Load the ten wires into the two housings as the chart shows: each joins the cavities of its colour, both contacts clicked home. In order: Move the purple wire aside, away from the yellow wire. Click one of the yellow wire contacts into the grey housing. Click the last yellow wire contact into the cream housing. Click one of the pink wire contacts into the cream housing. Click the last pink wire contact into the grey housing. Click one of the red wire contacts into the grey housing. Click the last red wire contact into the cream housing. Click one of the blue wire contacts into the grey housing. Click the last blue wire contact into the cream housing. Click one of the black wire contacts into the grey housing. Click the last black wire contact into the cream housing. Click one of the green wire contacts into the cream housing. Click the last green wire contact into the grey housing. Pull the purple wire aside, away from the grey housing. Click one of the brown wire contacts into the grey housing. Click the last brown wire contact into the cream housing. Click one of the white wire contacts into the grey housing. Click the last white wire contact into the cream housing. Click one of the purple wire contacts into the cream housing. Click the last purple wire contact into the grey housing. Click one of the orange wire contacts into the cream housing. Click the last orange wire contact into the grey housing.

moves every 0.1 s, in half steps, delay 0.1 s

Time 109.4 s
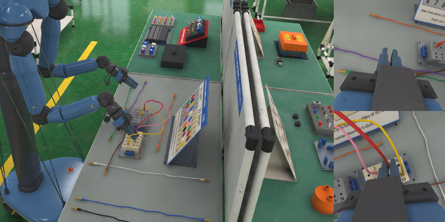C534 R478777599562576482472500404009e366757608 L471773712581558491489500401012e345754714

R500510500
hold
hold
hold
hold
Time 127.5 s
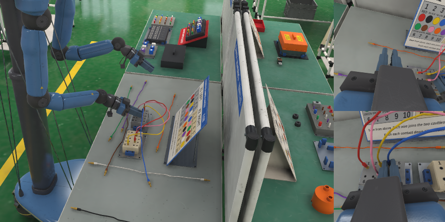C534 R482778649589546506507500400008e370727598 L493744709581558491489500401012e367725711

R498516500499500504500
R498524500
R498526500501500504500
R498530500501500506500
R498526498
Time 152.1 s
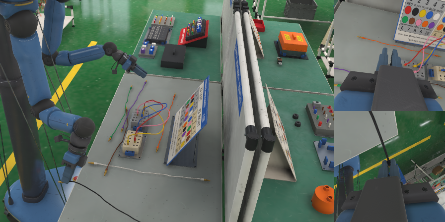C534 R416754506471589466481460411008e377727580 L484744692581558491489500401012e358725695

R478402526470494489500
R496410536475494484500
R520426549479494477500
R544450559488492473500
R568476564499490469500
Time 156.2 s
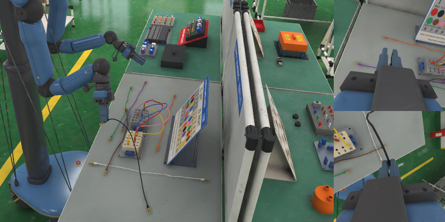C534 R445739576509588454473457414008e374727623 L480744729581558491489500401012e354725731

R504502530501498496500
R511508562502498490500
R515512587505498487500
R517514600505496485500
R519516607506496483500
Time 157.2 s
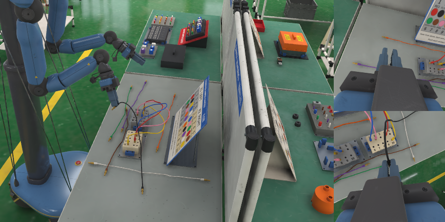C534 R454746624534586462469472409008e363728624 L480744729581558491489500401012e354725731

R525522608507496479500
R529524607509494477500
R532526605510492475500
R537530602510492474500
R543536594511492470500
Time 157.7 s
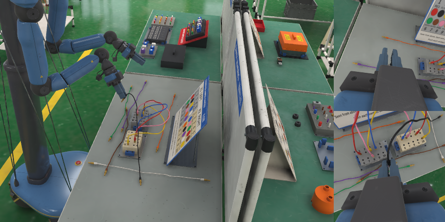C534 R461753653554579470469485406008e366728626 L480744729581558491489500401012e354725731

R550542581510492465500
R556548551506492462500
R559552521504494464500
R558554497500496465500
R555554482495498468500
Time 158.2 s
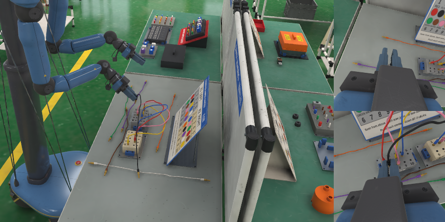C534 R476767664578558476471499404008e368728628 L480744729581558491489500401012e354725731

R543546483495498476500
R529532490497498485500
R513516495
R504506499498500498500
R500500500
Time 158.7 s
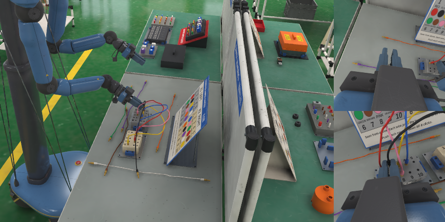C534 R483775661585547475472500404008e371727629 L480744729581558491489500401012e354725731

hold
hold
R502502498
R502506500
R500516500
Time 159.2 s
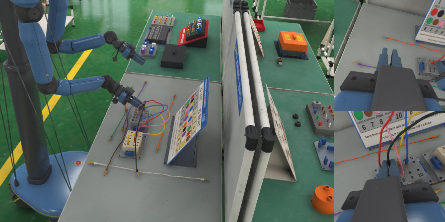C534 R483775661585547475472500404008e371727630 L480744729581558491489500401012e354725731

R500522500
R500516500
hold
hold
hold
R498514500502500502500
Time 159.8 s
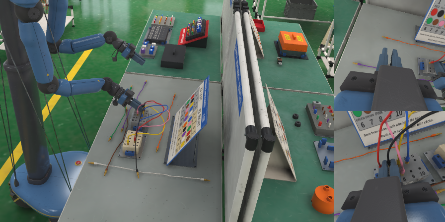C534 R483778661585546475472500404008e372727630 L480744729581558491489500401012e354725731

R498524500
R498526500501500504500
R496530499503500507500
hold
hold
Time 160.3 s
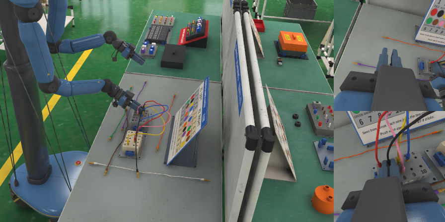C534 R483781661585547475472500404009e373727631 L479744729581557491489500401012e354725731

hold
R500510500500500502500
R500504500500500500510
R500502498500500500504
hold
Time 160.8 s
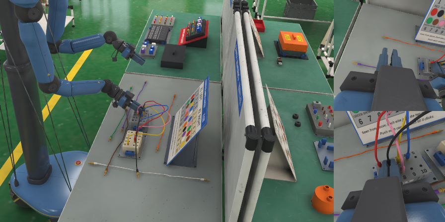C534 R483781661585546475471500404009e373727631 L480744729581558491489500401012e354725731

hold
R498500502
R480494508
R462482514502498502500
R447464509
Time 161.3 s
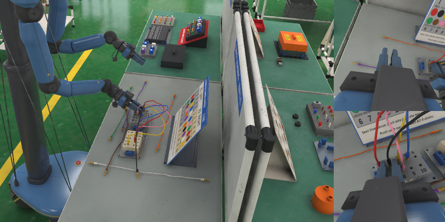C534 R480780662585547475472500404013e370727629 L480744729581558491489500401012e354725731

R439448499
R443440481
R454436467500502502503
R463434457
R469436456500500502500
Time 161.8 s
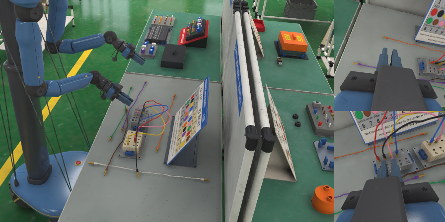C534 R466765658584548475472500404013e357727617 L480744729581558491489500401012e354725731

R476448462
R482462471
R491478484
hold
hold
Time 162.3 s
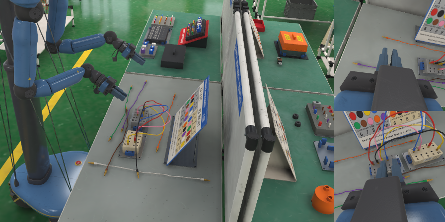C534 R461754651584549476472500404016e351726613 L480744729581558491489500401012e354725731

hold
R500500500
hold
hold
R498504500 L500504500
R500516500e500516500 L500516500e500516500
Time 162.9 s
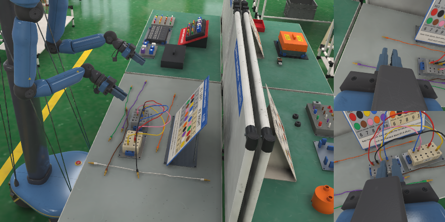C534 R461755651584549475472500404016e351726613 L480744729581558491489500401012e354725731

R500532500e500534500 L500530500e500534500
R500544500e500544500 L500544500e500542500
R500550500e500542500 L500552500e498542500
R500548500e500542500 L500550500e498540500
R500542500e500540500 L500542500e500540500
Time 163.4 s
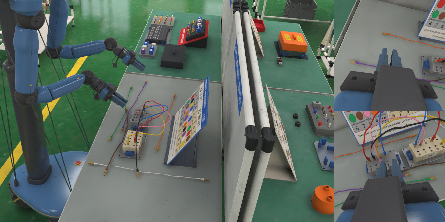C534 R461767651584549475472500404016e351736613 L480756729581558491489500401012e353735731

R500538500e500540500 L500538500e500540500
R500538500e500540500 L500536500e500540500
R500536500e500540500 L500534500e500540500
R500528500e500540500 L500528500e502540500
Re500526500 Le502526500
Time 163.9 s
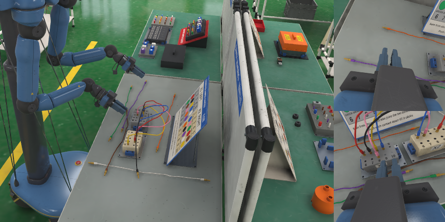C534 R461777651584549475472500404016e351747613 L480766729581558491489500401012e353746731

R500502500
hold
hold
hold
R498496483496494507500
R497492467493488515500
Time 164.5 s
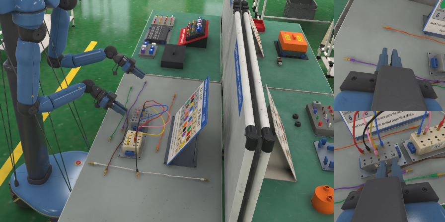C534 R461777650584549476473499404016e350748612 L480766729581558491489500401012e354747731

R494488452487484520500
R492486443484482525500
R493486439484480527500
R494484437482478525500
R490486434482478525500
